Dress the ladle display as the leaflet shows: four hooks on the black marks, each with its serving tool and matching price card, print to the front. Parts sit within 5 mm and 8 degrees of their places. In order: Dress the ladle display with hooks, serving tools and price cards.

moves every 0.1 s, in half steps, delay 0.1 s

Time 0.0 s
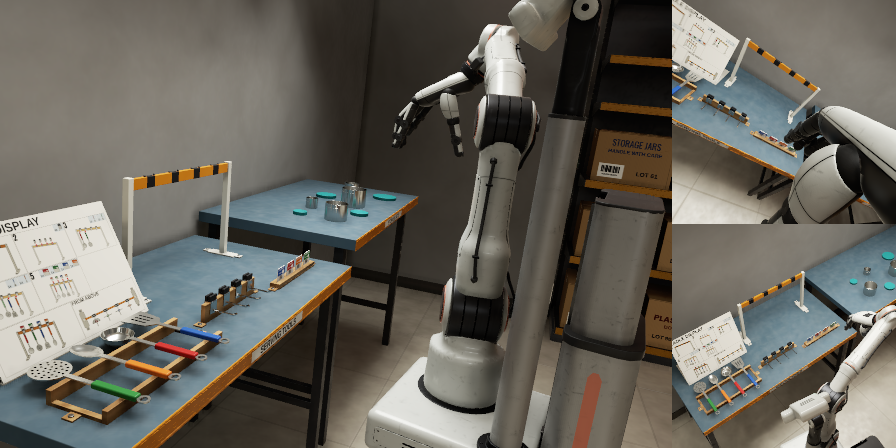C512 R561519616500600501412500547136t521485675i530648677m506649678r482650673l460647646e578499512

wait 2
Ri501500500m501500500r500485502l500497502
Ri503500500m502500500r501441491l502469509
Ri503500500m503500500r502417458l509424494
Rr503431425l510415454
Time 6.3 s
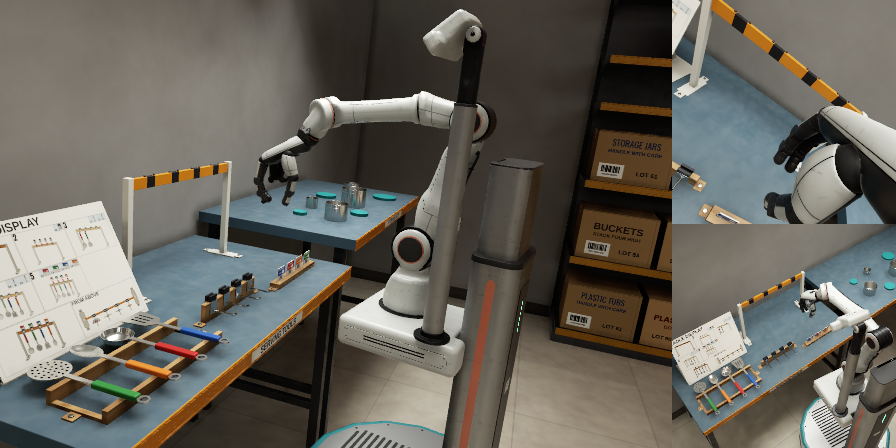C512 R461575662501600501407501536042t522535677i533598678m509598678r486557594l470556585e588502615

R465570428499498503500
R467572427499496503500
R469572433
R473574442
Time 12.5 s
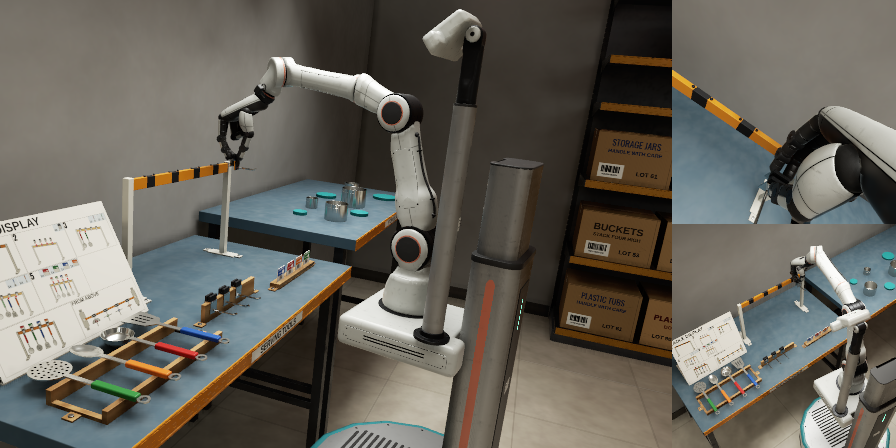C512 R425545698501600500406501533011t522550676i534581678m509582678r486561580l469559572e545502637

R440478545501500502500
R440486534
R451494523
R466498511
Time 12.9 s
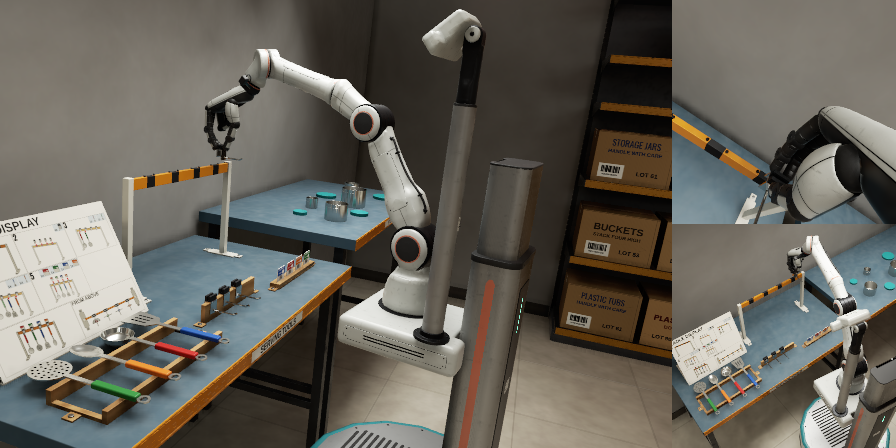C512 R412541708501600500406501533011t522550676i534581678m509582678r486561580l469559572e528511649

R484496504
hold
hold
R502498499
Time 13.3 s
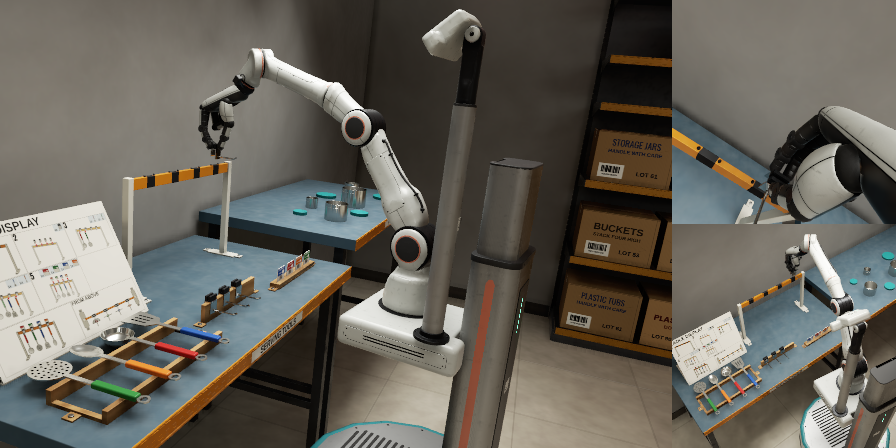C512 R408541709500600500406500533011t522550676i534581678m509582678r486561580l469559572e523515651

hold
hold
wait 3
R503512497503504497500
R500526496504506494500
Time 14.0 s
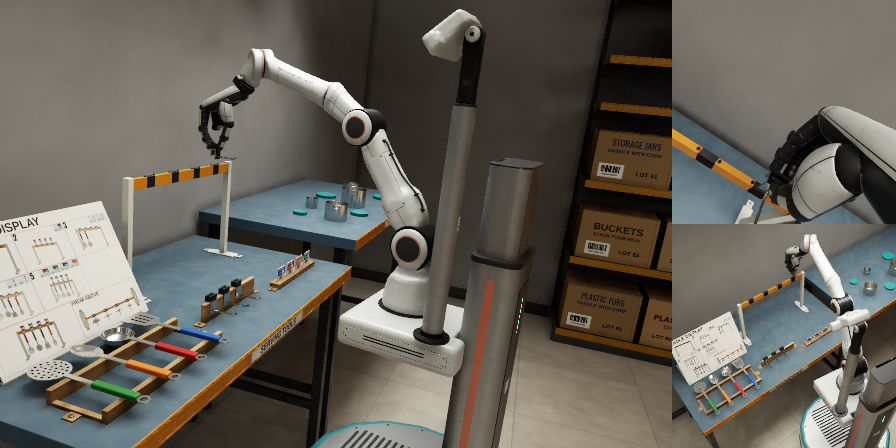C512 R408541709500600501406500534011t522550676i534581678m509582678r486561580l469559572e523515651

R500528494
R502522499
R501516502
R499512503
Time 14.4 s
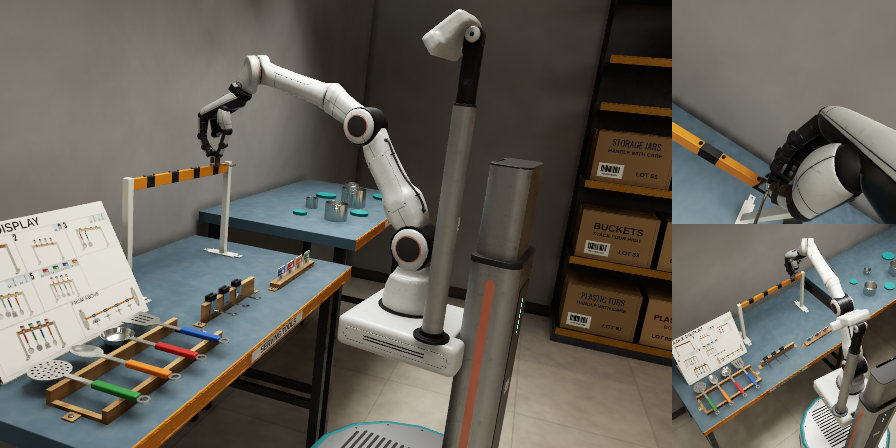C512 R408547708503600502407502536011t522550676i534581678m509582678r486561580l469559572e524513649

R500516500
R502522499
R504524499
R504522499
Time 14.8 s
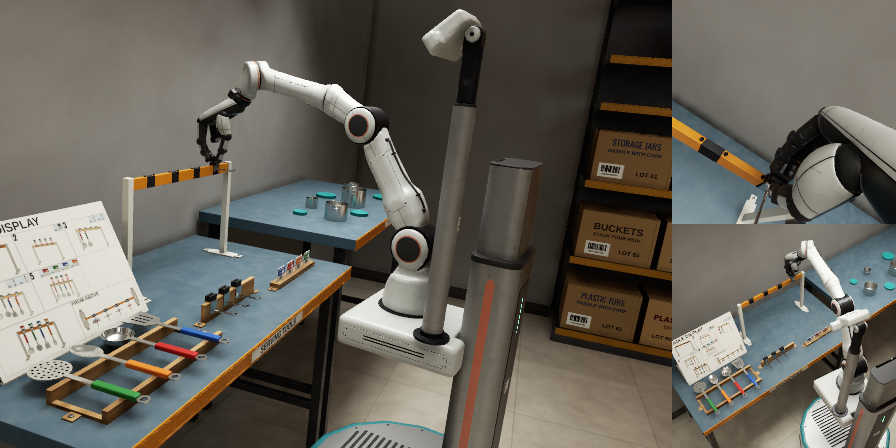C512 R408552708503600502407502536011t521550676i534581678m509582678r486561580l469559572e524513649

R504514499
hold
hold
R502502499t502513496i498492497m500494497
R503500501t501504499i499497499m500498499
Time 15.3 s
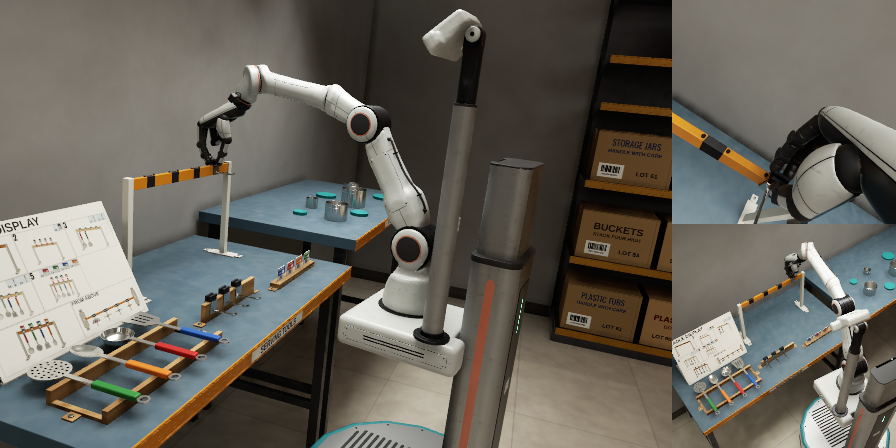C512 R408553708502600502407501536011t521549676i534581678m509582678r486561580l469559572e526512648

Rt500499500i500501500m500501500
R502500499t500499500i500501500m500501500
Rt500499500i500502500m500502500
Rt500498500i500502500m500502500
Rt500494500i500508500m500507500r500499502l500499502
R503494501t500489500i500512500m500511500r500500505
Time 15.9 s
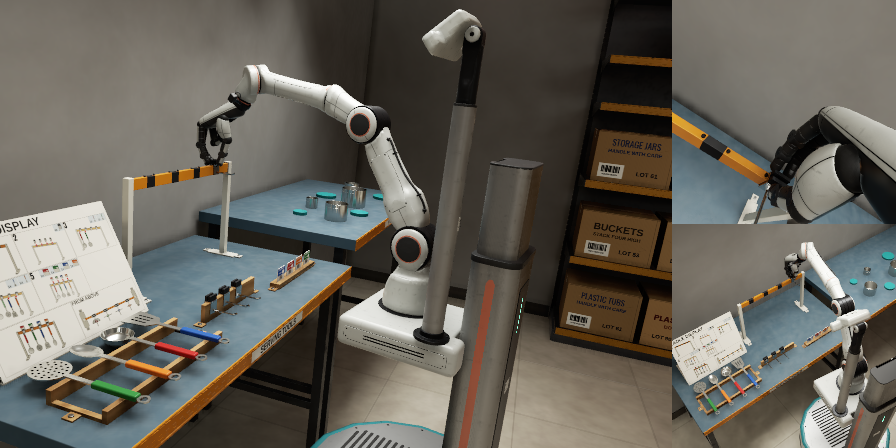C512 R408554708503600502407502536016t521547676i534584678m509584678r486561580l469559572e525512648

R503478501t500493500m500509500r500498505l501497507
R506462498i500505500r500497509l501499504
R519450493r500498507l502497505
R534450489r500499507l501498504
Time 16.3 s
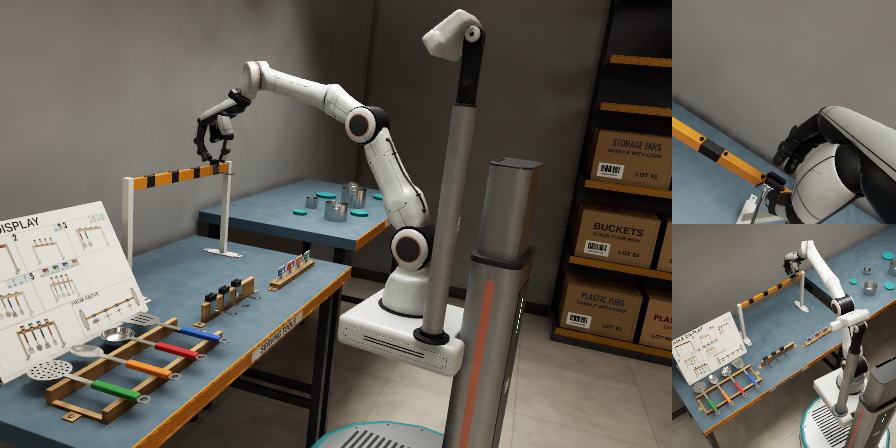C512 R408550708502600502407501536036t521538676i534595678m509595678r486558586l469556578e525513649

R555474483r500500503l501498504
R568506476r500500502
R574524465r500500501l500501502
R572528455
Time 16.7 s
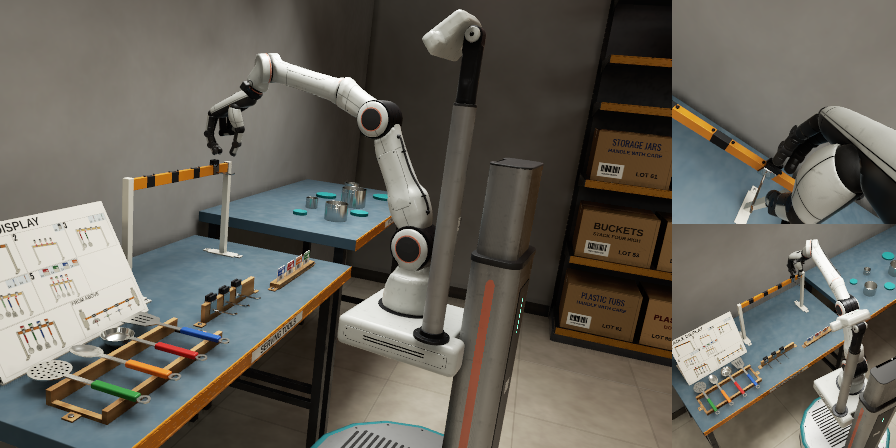C512 R418545705502600502407501536036t521538676i534595678m509595678r486557593l470554583e535506643

R564538439
R552546424l500500501
R537552413499498498500
R525552409
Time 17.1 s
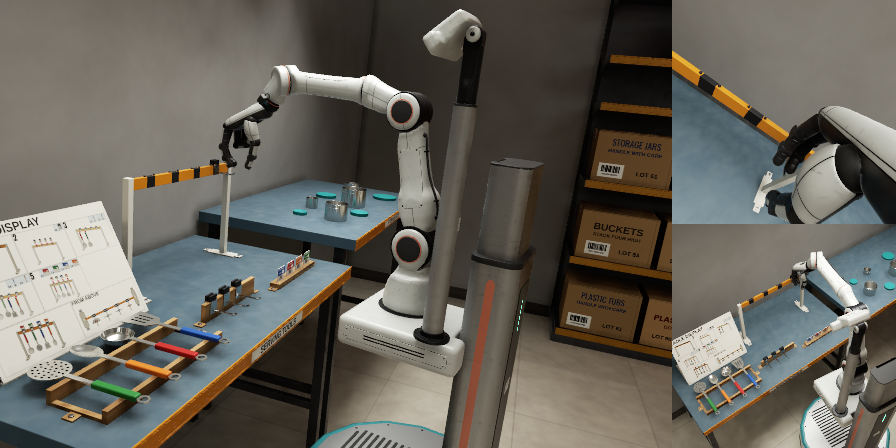C512 R433555690502600502407501536036t521538676i534595678m509595678r486557594l469555584e556499629

R518552407
R518552407498498501500
R518552407
R518554407
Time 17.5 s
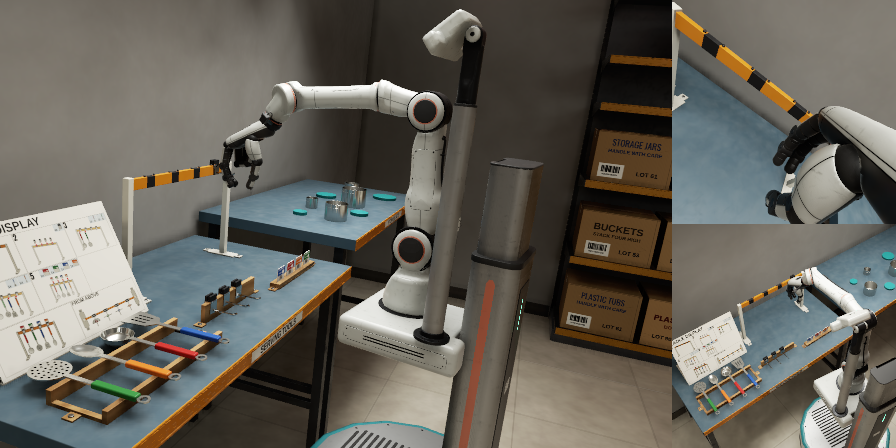C512 R436565672501600502406500535036t521538676i534595678m509595678r486557594l469555584e564499625

R518554409
R518554409
R516552410496498501500
R516552410
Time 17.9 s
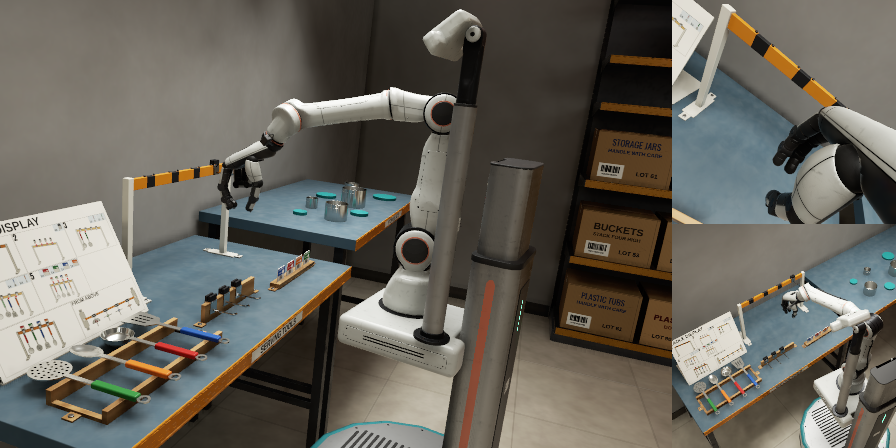C512 R439577651501600502406500535036t521538676i534595678m509595678r486557594l469555584e572499622

R518552407
R516554408
R515560417498498501500
R515570428
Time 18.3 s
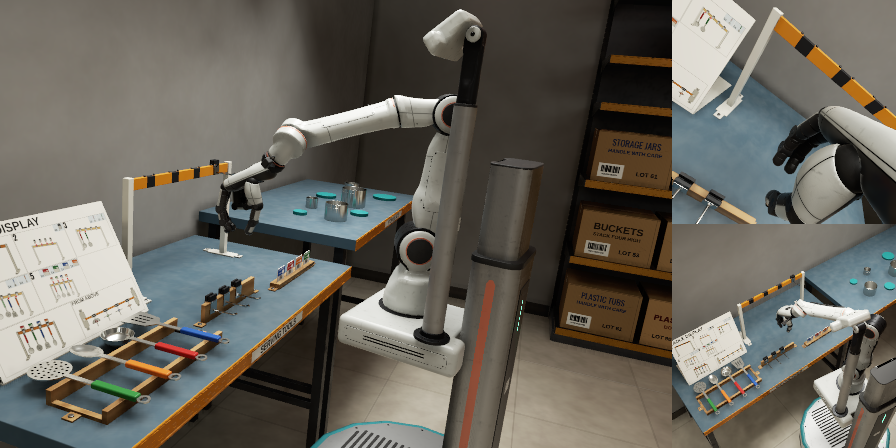C512 R443589631500600501406500534036t521538676i534595678m509595678r486557594l469555584e575499624

R512578448
R507582467
R505570485
R502552495
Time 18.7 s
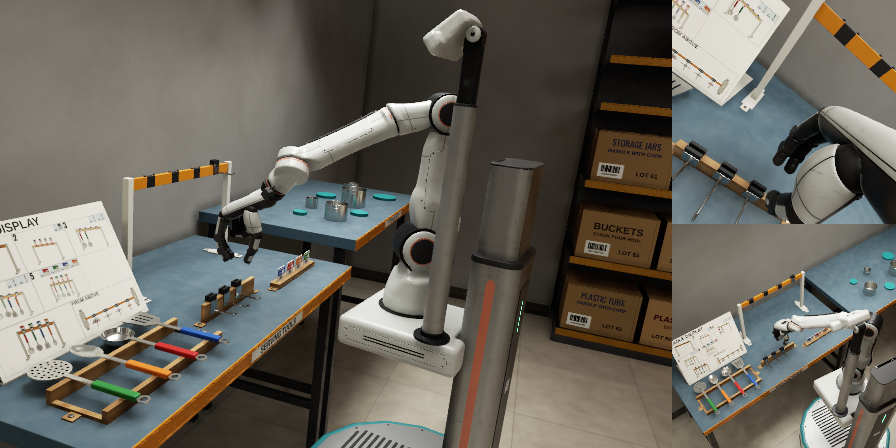C512 R445606618500600501406500533036t521538676i534595678m509595678r486557594l469555584e571499625

R501526502
hold
hold
hold
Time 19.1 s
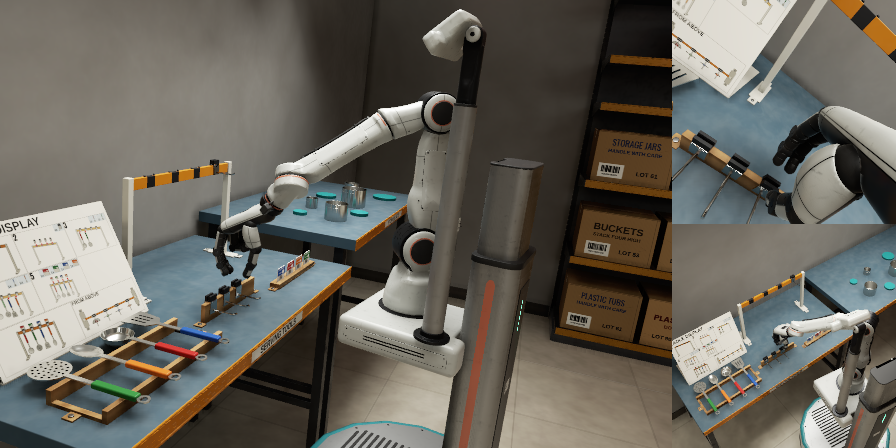C512 R445614617500600500406500533036t521538676i534595678m509595678r486557594l469555584e567499624

hold
hold
R501498502
hold
R501498502
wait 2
R501516502t500503500i500495500m500495500
R503532501
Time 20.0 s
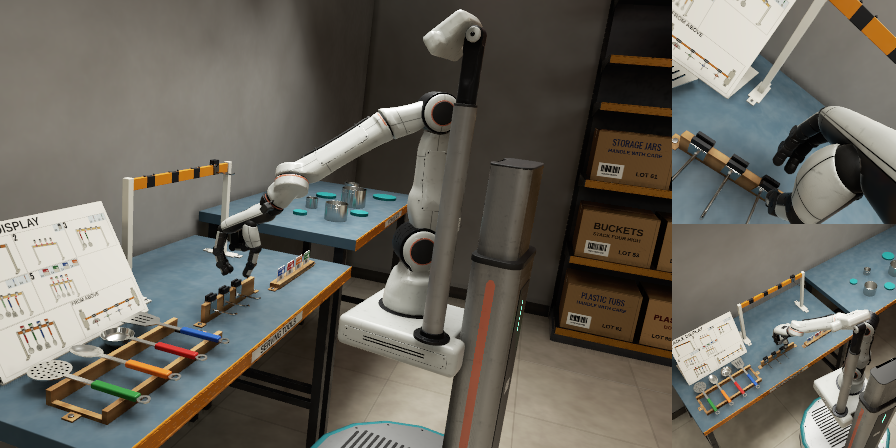C512 R445614618500600500406500533036t521538676i534595678m509595678r486557594l469555584e567499624

R503536501t500503501i500495500m500495500
R502526499t500503501i500495500m500495500
R503514501t500504500i500495500m500495500
Rt500506500i500495500m500495500
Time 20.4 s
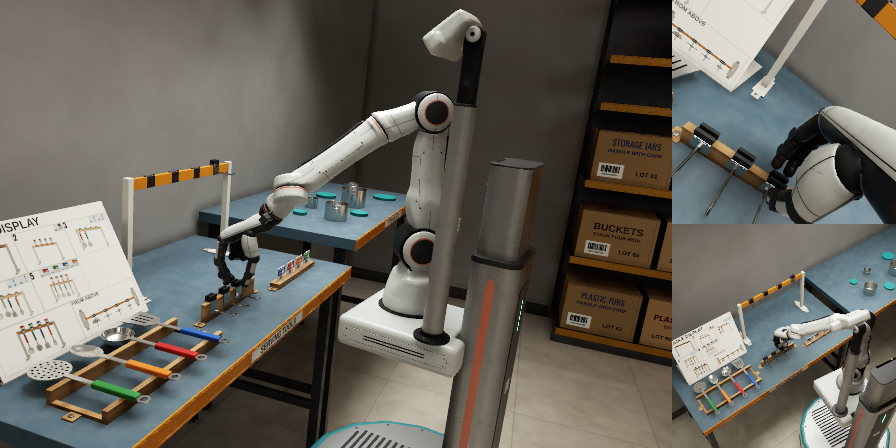C512 R445621617500600500406500533024t521542677i534588678m509588678r486557594l469555584e563499623

Rt500506500i500495500m500495500
Rt500505500i500495500m500495500
Rt500505500i499494500m500499500
Rt500503499i499498499m500498499
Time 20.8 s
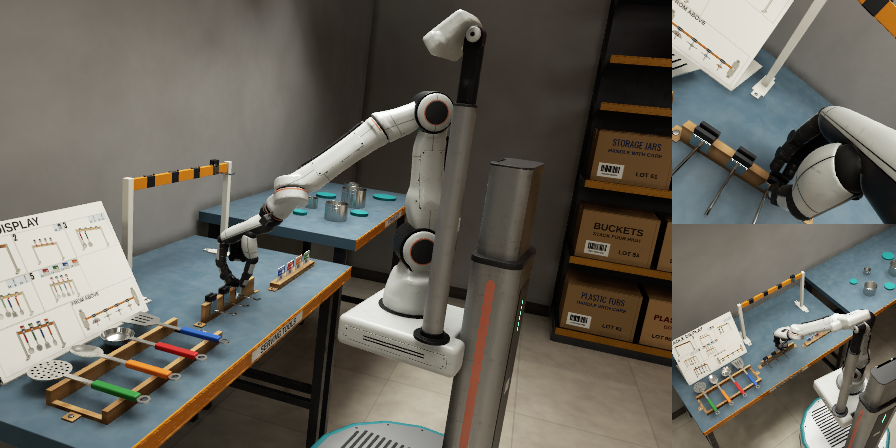C512 R445621618500600500406500533014t521548677i534583679m509583678r486557594l469555584e562499623

Rt501510497i499495498m500495498r500500497l501501498
Rt502517494i498492496m500492496r500500496l501501496
R500486500t502519494i498490497m499491496r500500496
R500470500m499490496r500500496l501501496
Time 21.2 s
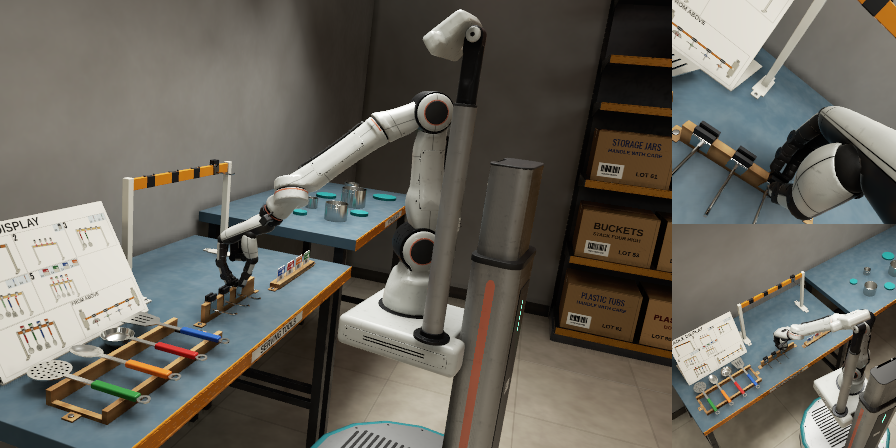C512 R445621618500600500406500533011t522550676i534582678m509583678r486557590l470556582e562499623

R501448502r500500496l501501496
R501432502i498490496r500501496
R497414510r500501496l500501497
R490406519
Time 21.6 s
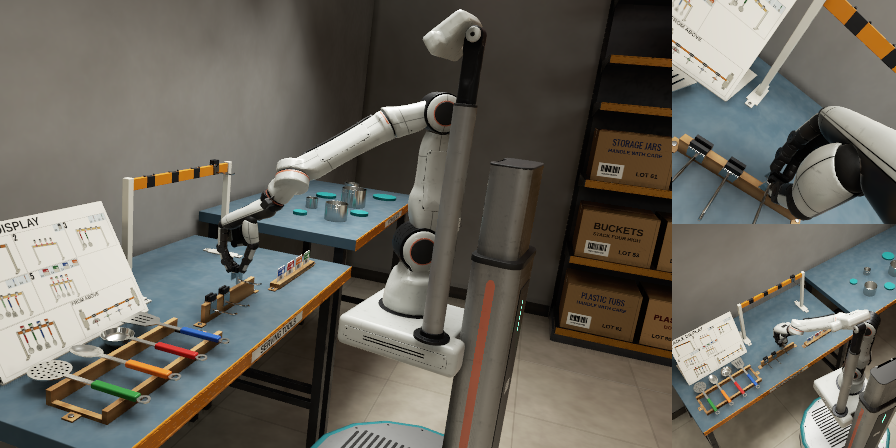C512 R445608618500600500406499533011t522550676i534582678m509582678r486558585l470557577e569499624

R481406535r499501496l500501497
R477416550
R470422561t501518494r499501497l500501497
R468430566
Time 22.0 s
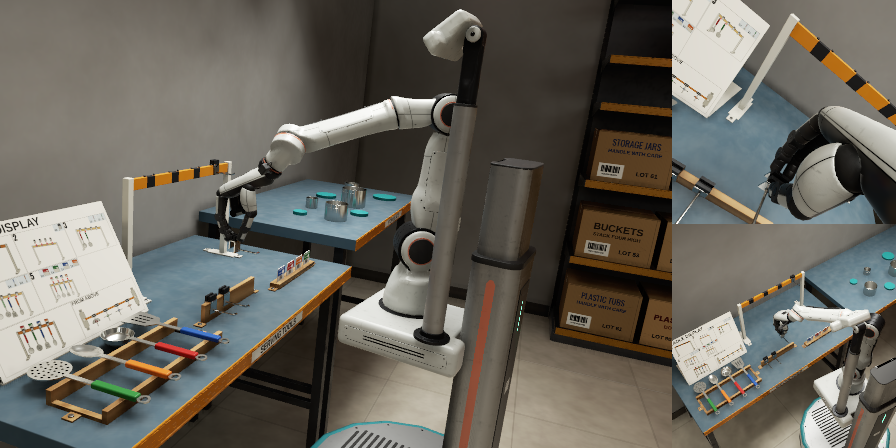C512 R440589626500600500406500533011t522550676i534582678m509582678r486559581l469558574e574499624

R466434571500500500500r500502498l500501499
R466434573
R467434571
R467434571
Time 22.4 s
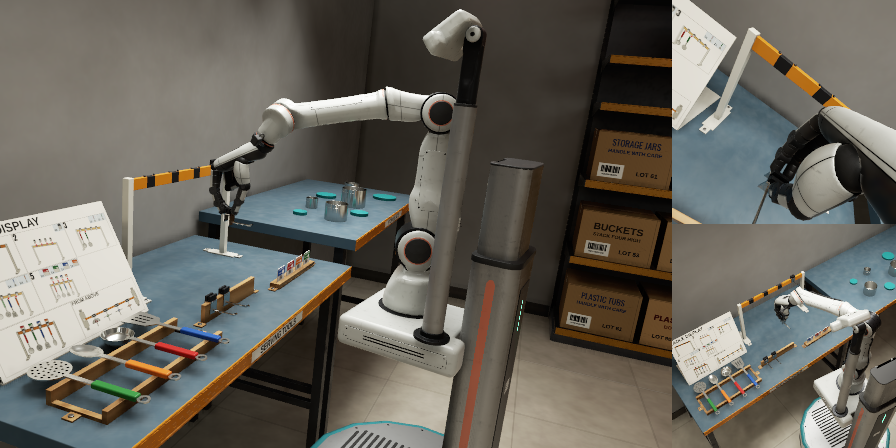C512 R432572644500600500406500533010t521550676i533582678m509582678r486560579l469559572e567499624

R467434571
R467434571
R467432571
R467434569
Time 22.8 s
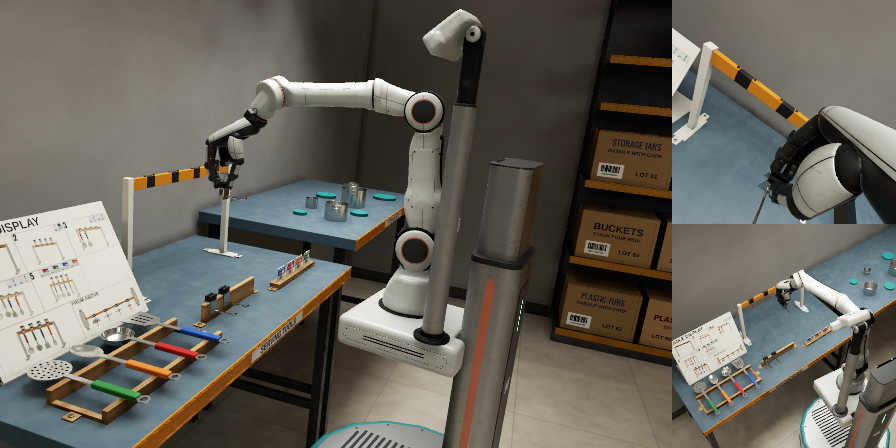C512 R425560657500600500406500533010t521550676i533582678m509582678r486560579l469559572e559499625

R463436570
R460440569
R449450563
R440460556501500502500
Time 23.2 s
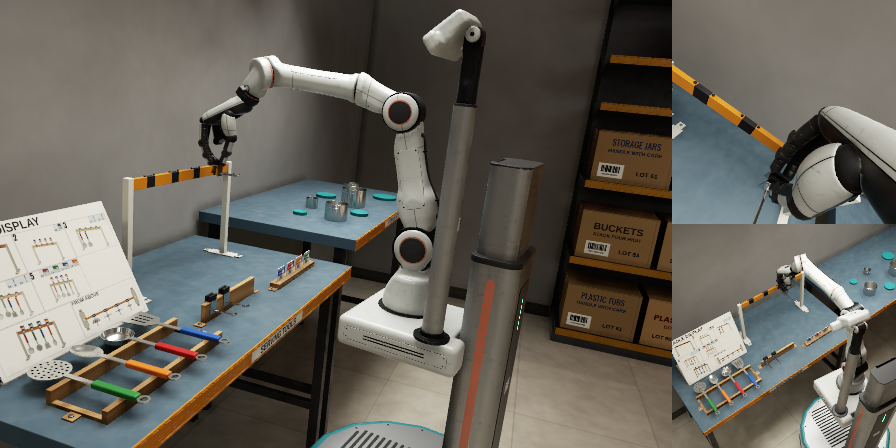C512 R417546672501600500406500533010t521550676i533582678m509582678r486560579l469559572e547501631

R436478544
R440488534
R450494521
R466496513
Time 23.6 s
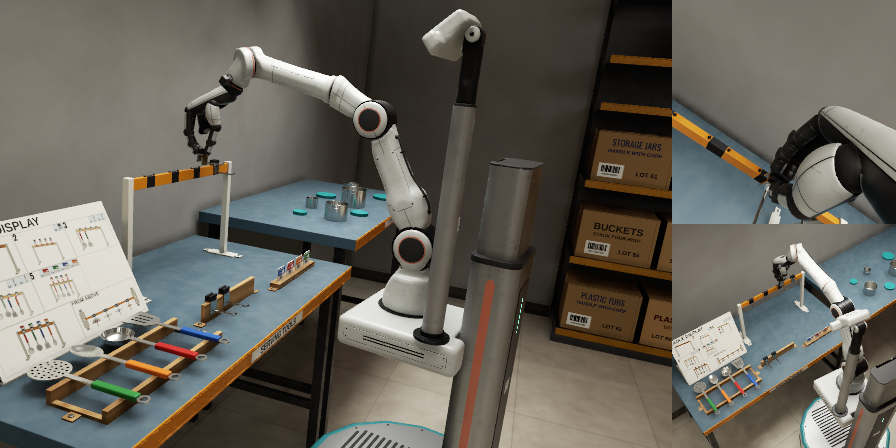C512 R403542681501600500406501533010t521550676i533582678m509582678r486560579l469559572e529508639

R485496506
R496496501
hold
hold
hold
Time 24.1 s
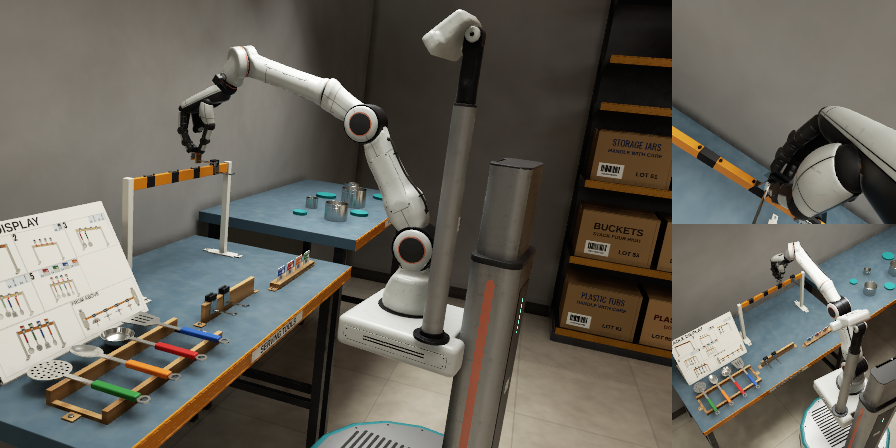C512 R399542682500600500406500533010t521550676i533582678m509582678r486560579l469559572e523511641

hold
R504498499
hold
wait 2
R502508499505502496500
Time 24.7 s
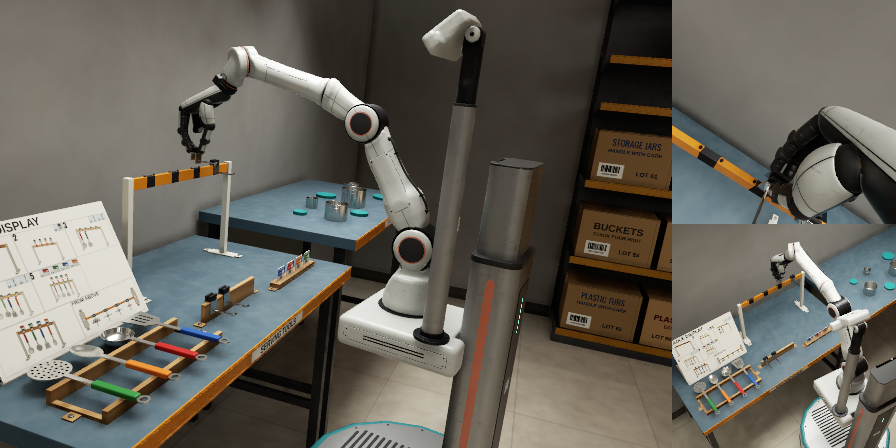C512 R399542682500600500406500533010t521550676i533582678m509582678r486560579l469559572e524511641

R502518499510504492500
R501524497
R502520499
R501514502
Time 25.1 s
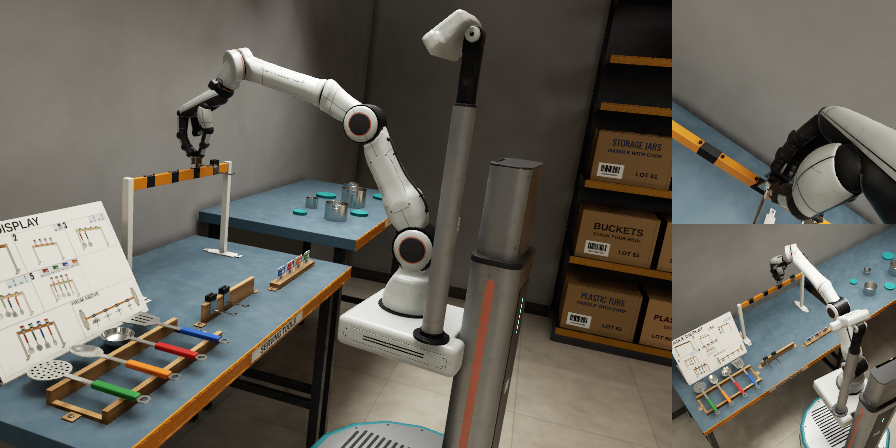C512 R399545682504600504406502535010t521550676i533582678m509582678r486560579l469559572e523511640

R498512501
R501518502
R504522500
R504524500
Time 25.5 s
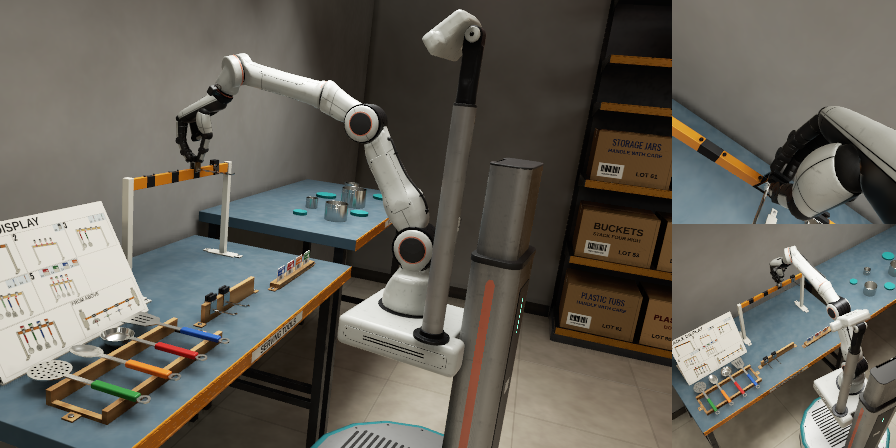C512 R399549682504600504406502535010t521550676i533582678m509582678r486560579l469559572e523511639

R504522499
R504512499
Ri499492497r500501500
hold
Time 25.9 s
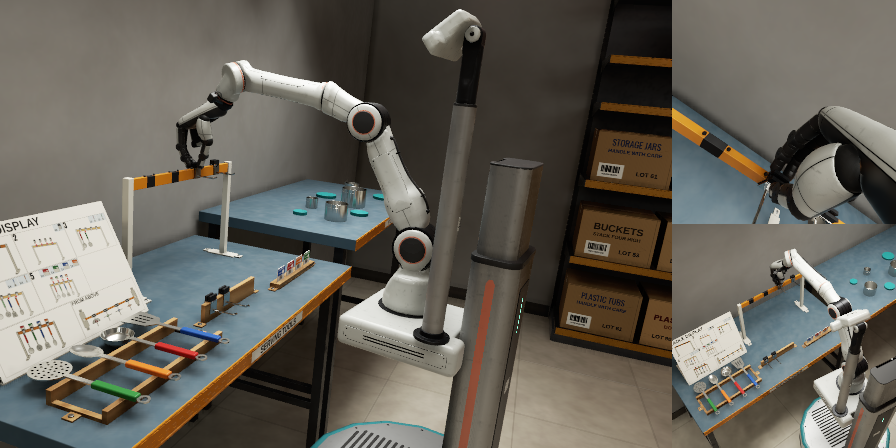C512 R399553682503600505406501535010t521550676i533582678m509582678r486560579l469559572e525510639

hold
R503502501t501509498i499496499m500495498
R503500501t500499500i499500500m500499500r500499500
Ri500501500m500501500
Rt500499500i500502500m500502500
Rt500499500i500502500m500502500
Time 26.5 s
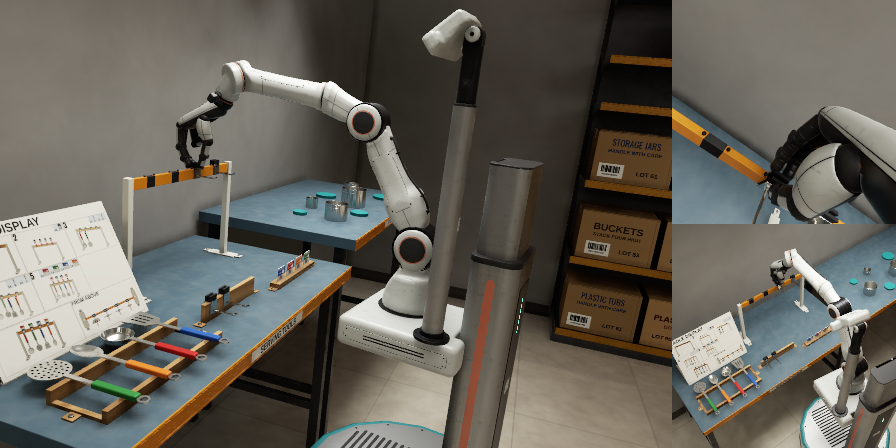C512 R399553682503600504406502535014t521548677i534583678m509583678r486560580l469560572e525510639

Rt500498500i500503500m500503500
Rt500491500i500508500m500509500r500499505l501497503
R502494499t500491500i500510500m500510500l500498504
R502478499r500496506l501498508
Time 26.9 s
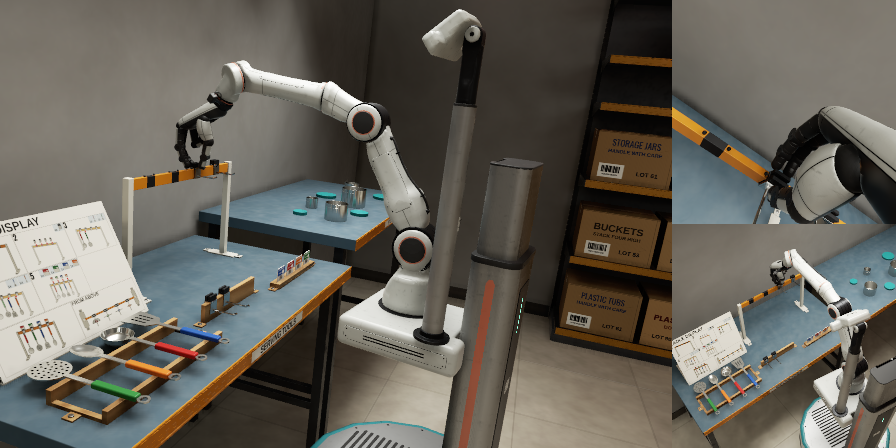C512 R399554682504600504406502535026t521542677i534589678m509590678r486559583l469558574e525510639

R506460498t501497500r500498508l500499505
R521448494
R538450487r500501505l500500502
R557476482l501500502
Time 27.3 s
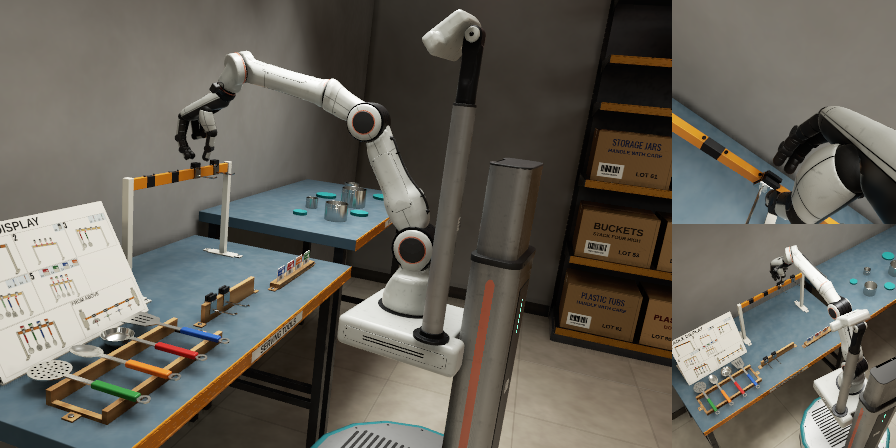C512 R402545681503600504406502535036t521538677i534595678m509595678r486557591l469556580e525510639

R573510474r500500502l501500502
R582528462l501500502
R579536450498498501500l500500502
R565546436l500499502
